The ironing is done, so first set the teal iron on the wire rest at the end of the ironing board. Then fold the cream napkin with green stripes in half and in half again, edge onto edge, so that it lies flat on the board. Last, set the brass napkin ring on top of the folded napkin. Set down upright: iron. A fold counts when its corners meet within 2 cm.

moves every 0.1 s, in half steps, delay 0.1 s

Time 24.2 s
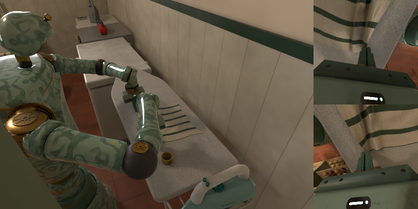C537 R486667396504600502594495534002e480605322 L464667453506600502406507466002e410627503

R569432524503502492500 L569430524505500488500
R584446531503502492500 L584446531507500484500e529480480
R596464534503500490500 L594464534507500482500e528500470
R602486537505500488500 L600486536507500480500
R602504537505500488500 L602502537507500478500
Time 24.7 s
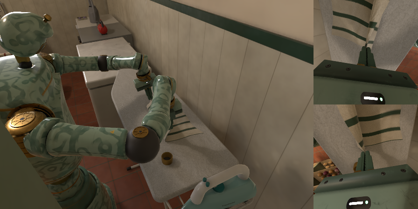C537 R507654403511599504593488534002e482598329 L484654461517598506407518467002e418619499

R594526534505500490500 L594524534507500480500
R586540532503500490500 L584538531507500484500
R574554527503502492500 L574552527505500488500
R565560524503502492500 L565556524505500490500
R549554517 L549552517503500490500
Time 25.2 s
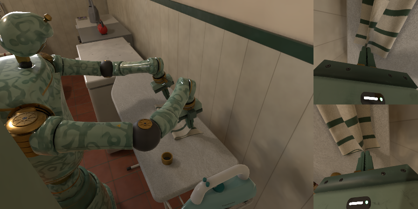C537 R529663411517598506593482533002e483605344 L507662468528595511410530468002e424623488

R535540512 L535540512503500492500
R520522505 L518522507
hold
hold
R498500500500500498500
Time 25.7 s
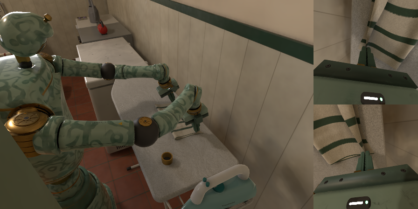C537 R536670413519598506592480533002e481610352 L513669471532594512411534468002e426624483

hold
hold
hold
R500504500 L502504500
R502508500502498500500 L504508498
R504510500 L506510498
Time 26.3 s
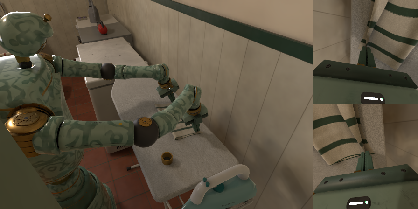C537 R536671413519598507592480533002e481610352 L513670471532594512412534468002e426624482

R504510498502500500512 L506510498500500498512
hold
hold
hold
R500498500500500500516 L500500500500500500516
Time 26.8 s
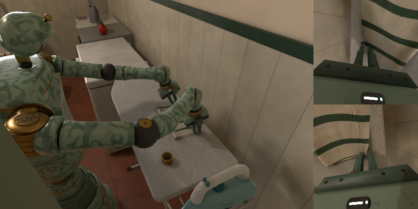C537 R537672413519598508592479533014e481611352 L515672471533594512412535468014e426624481

R510496505 L510496503
R519494509500500500516 L520494507500500500516
R523488510 L523490510
R520484507500500498510 L520486507500500500510
R512474505 L514474505
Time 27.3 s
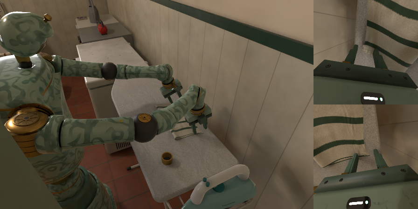C537 R541671415519598508592480533056e480610357 L518670472532594512412534468056e429621478

R506464502500502500500 L504464500
R494454498500512502500 L492450497496500502500
R484450495502526504500 L480442499490500503509
R481460491502534506500 L461440520482500505500
R481476489502536506497 L445444543478502507511
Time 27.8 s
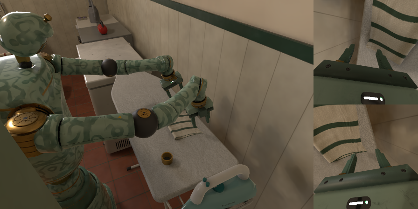C537 R540661414518598506596481521056e481606357 L517659472531595507411531466065e430617479

R482490493502536506500e503486488 L436454564475502508500
R488498495504536506500 L433462570475502508510
R492500493504536506500 L431466572475502508500
R490502493502536506500 L431468574473502508510
R490502495502536506500 L433466576473502508500
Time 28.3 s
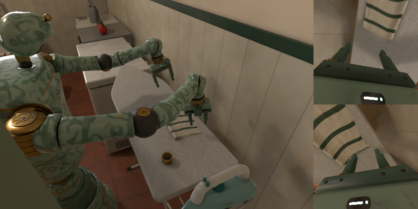C537 R537659413515599504598486488053e482603355 L501648489525596486409518463096e420617497

R490502497503536508496 L433466574475502508510
R490502495504536506500 L435466572477502509500
R488504495502536506500 L437468568477500509504
R490504495502536506500 L450474555482500507500
R490506495504536506497 L463480538486502505500
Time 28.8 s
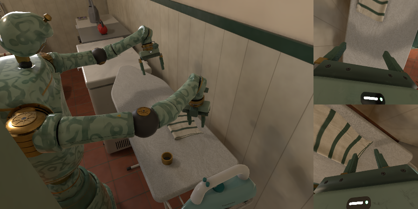C537 R535660412510599502589492456049e482603355 L485639508518592466408503461110e409613510

R490506493504536506500 L481490519
R488506493501536508500 L492496505
R488506495501536508500
R488506497504536506497
R488506495504536506500
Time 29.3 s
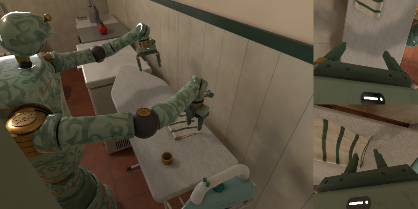C537 R532662410504600502570498429042e482603355 L481638512516591461408500462110e407611513

R488506495502536506500
R490506495502536506500
R490504495504536506500
R490504495504534506500
R490504495502530504497
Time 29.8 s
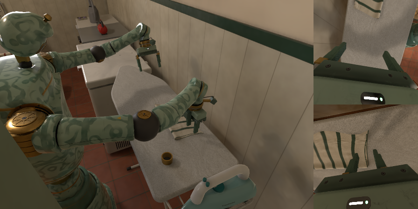C537 R530664410500600504543504410043e482604352 L481638512516591461408500462110e407611513

R494504498500518502500
R496500500500506502500
hold
hold
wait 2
R498504500500502500500
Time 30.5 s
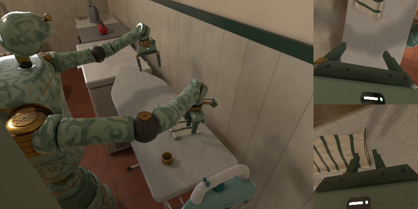C537 R529665409498600505533505406040e482604351 L481638512516591461408500462110e407611513

R496514504500504500500
R492526505500506500500
R492536507500508500500
R494538506500506500500
R496532504
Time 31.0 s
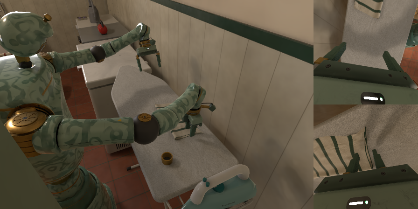C537 R527671411499600505528505404040e482606352 L481638512516591461408500462110e407611513

R498522500
R500512498
R500510498
R500508498
R498506500
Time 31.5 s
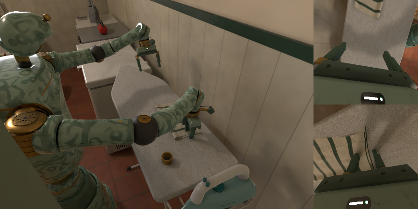C537 R527674411499600505528505404039e481609353 L481637512516591461408500462110e407611513

R498506502
R498506506502502502494
R497506508
R495504510502500500488
R495504512
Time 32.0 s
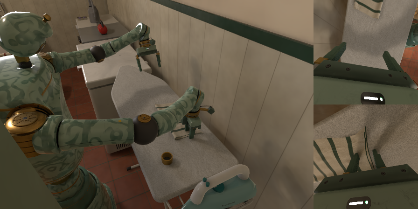C537 R527674411499600504527504404040e481609354 L481637511516591461408500462110e407611513

R495504514504498502492
R495504514
R495504514502500500493 L502500500
R495504516502500500500 L502500500
R495504514502498500493
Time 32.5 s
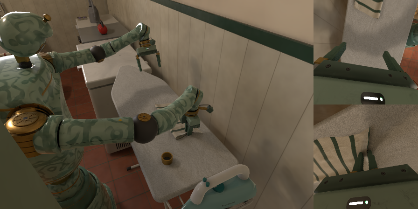C537 R526674414499600504527504404014e481609355 L481638512516591461408500462110e407611513

R495504508502498502493
R498506502500500502495
R498506502500500500500 L500500500
hold
R498506500
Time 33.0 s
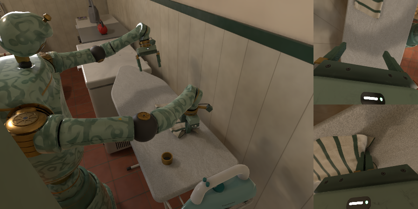C537 R526674415499600505527505404002e481609357 L481638512516591461408500462110e407611513

hold
R498504500
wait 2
R498490506
R493476514500500500500
R490458523502502498500
R486444529502502496500
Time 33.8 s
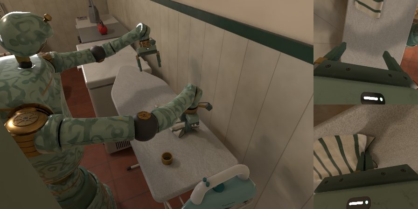C537 R526672416499600505527505404002e481608357 L482638512516591461408500462110e407611513

R483434539505504492500
R481430551505506488500
R476438565507508486500
R471454576509510485500
R466478586511510483500
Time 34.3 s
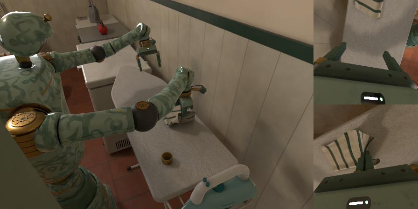C537 R521656428508599509523507403002e481600360 L482638512516591461408500462110e407611513

R466496588509510481500
R469514584509508485500
R471528578509508487500
R476542567507506488500
R478548557505504490500
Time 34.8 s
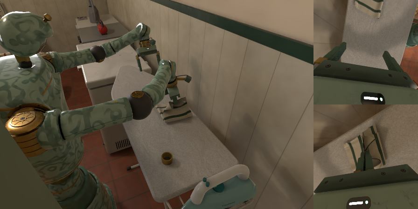C537 R513656451522596516517512402002e476600373 L481638512516591461408500462110e407611513

R483542543504502494500
R488530529502502496500
R495516514
R498504504
hold
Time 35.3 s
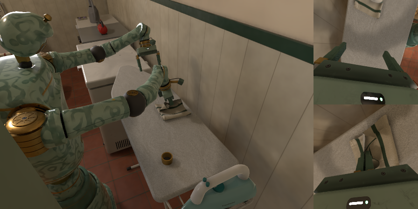C537 R509665461528594518515514402002e471605383 L482638512516591461408500462110e407611513

hold
hold
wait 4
R498502504
R495504510
R493504512500502498500
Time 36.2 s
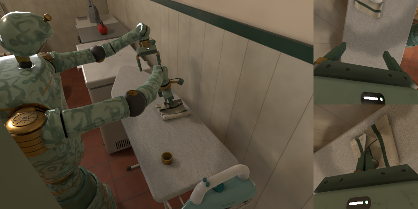C537 R510666461528594518515514402002e470605383 L482638512516591461408500462110e407611513

R493504510502502498514
R498502506
R500500502500500500500
hold
R498498502500500500514
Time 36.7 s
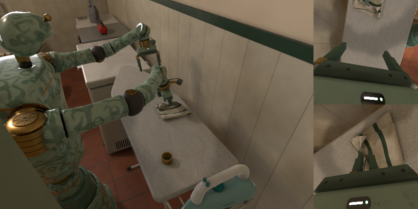C537 R509667464529594518515514402016e469606386 L482638512516591461408500462110e407611513

R493498508
R491498515500500500514
R491494519
R493486516500500500519
R497468508
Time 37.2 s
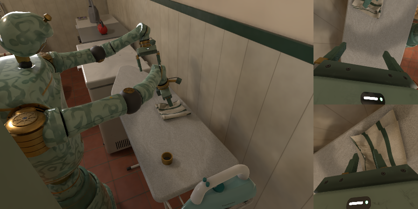C537 R507666466528594518514514402044e466606389 L482638512516591461408500462110e407611513

R500456496500498498507e510470495
R503458480494492498500
R506466462488486497500 L498498498
R510474445482480495500
R512480433478476495500
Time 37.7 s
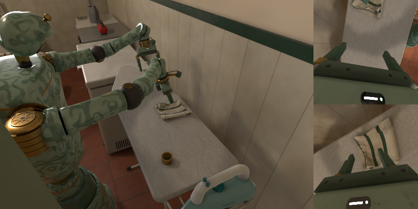C537 R508657464529594515520510402070e469600386 L481638512516591461408500462110e407611513

R515482427476474494500
R515484427476474494500
R513484427476474494500
R513484429476474494503
R512486439480478495500
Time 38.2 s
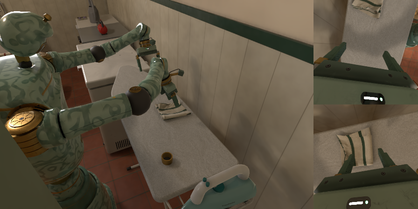C537 R511653446532595503541489410070e476596373 L481638512516591461408500462110e407611513

R509490452484484495500
R506494472490490497500e505484482
R501496490e502492498
Re500498502
hold
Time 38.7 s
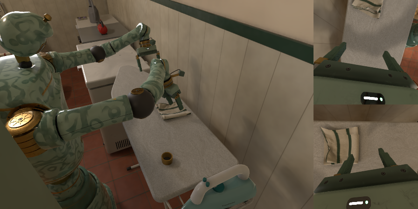C537 R514651436535594497552478418073e479593366 L481638512516591461408500462110e407611513

hold
hold
R495502480502510500500 L509506487
R491504457506520498500 L518514471502502500493
R488504435508528499500 L529520452504504502500
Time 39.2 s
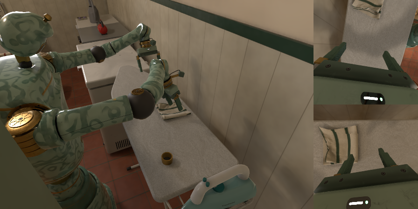C537 R513651433535594496548478415073e479593365 L483639510516591461408500462110e407611512

R485506423508532499500 L536524440506506502489
R483508419508536499500 L540528436506508500500
R481508419508536499500 L540530434506508500484
R481506419508536501500 L542530435506506502500
R483508417508536501500 L542530435506506502495
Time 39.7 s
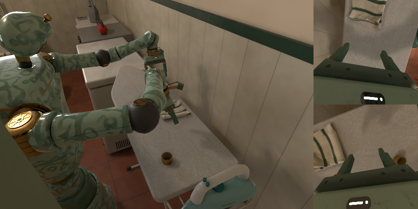C537 R509653414536593494521485403073e483590347 L492646495512593465405500468094e416613504

R483508419508538499500 L540528436506506500500
R483508419508538499500 L540528436506506500496
R481506419508536499500 L538530438506506500500
R481506419508536499500 L536530440506506500500
R481508419508536501500 L532532446
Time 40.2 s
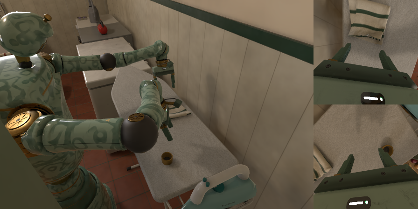C537 R504655392534593490488494401073e482587328 L503654478508595469404500473085e426613489

R483508421508536501500 L525534452
R484506433506530498500 L519530461
R487504449504524498500 L512520471
R492502471502514500500 L507510484
R497500490
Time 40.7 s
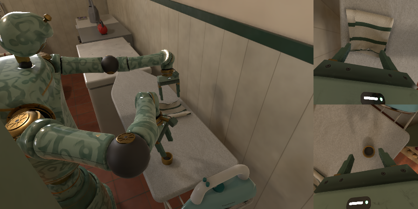C537 R500657375532594488462501407073e477587312 L508662467508595470403500474085e431612478

hold
hold
L498506500
L498520500
L498532500
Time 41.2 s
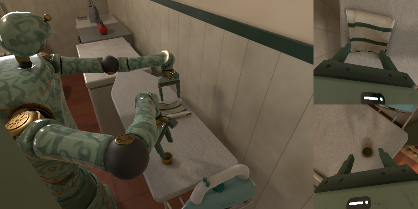C537 R500657375532594487461501408073e477587311 L508663467508595470403500474085e432612477

L500538498
L500538498500498500500
L500536498
L500528500
L500518500
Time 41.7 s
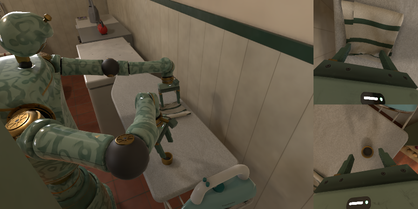C537 R500657375532594487461500408073e477587311 L508673467508595470404500473085e432614474

L498514500
L500512500
L498510500500498500506
L496508500
L492508497502500500511
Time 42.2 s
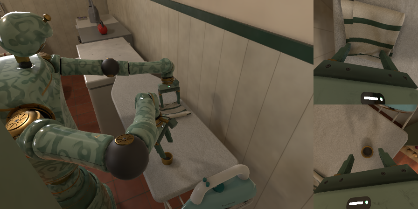C537 R500657375532594487461500408073e477587311 L508673467508595470404500473090e433613473

L490508497
L490508497500500500506
L490508499
L490508499500500500507
L488508497
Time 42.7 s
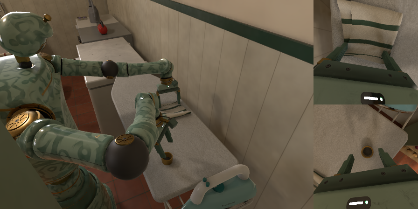C537 R500657375532594487461501408073e477587311 L507673466508595470404500473108e430618477

L490506499
L494500500
L496498500
hold
L498498500
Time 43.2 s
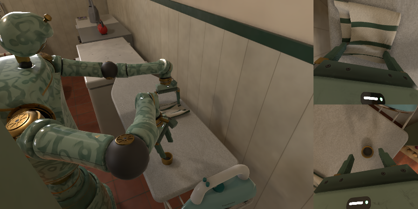C537 R500657375532594487461500408073e477587311 L505673466508595470404500473109e429620479

hold
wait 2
R500510498 L498482502
R500522496 L498464504
R500536494 L493446512
R501544492498500500500 L484442523498498500500
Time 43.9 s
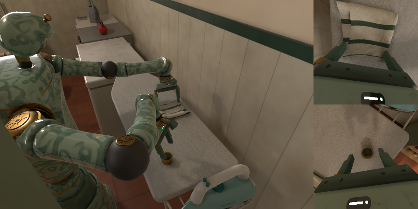C537 R500659375532594487461500408073e477589311 L505669466508595470404500473109e428620481

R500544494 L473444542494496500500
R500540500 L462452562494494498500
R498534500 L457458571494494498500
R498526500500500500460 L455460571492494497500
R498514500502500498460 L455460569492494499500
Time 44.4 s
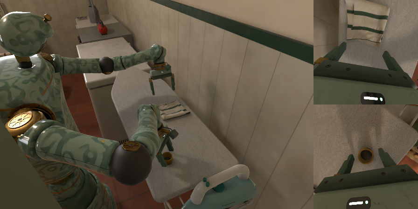C537 R501670374531594486461499408073e478595312 L498656479511594468405501469109e421619494

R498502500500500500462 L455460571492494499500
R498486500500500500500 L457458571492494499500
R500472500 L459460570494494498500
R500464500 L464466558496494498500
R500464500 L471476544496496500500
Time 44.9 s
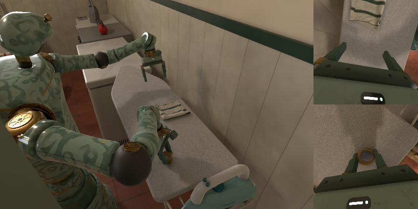C537 R501669374532594487461500408044e478594312 L488645497515591462407500464109e411617507

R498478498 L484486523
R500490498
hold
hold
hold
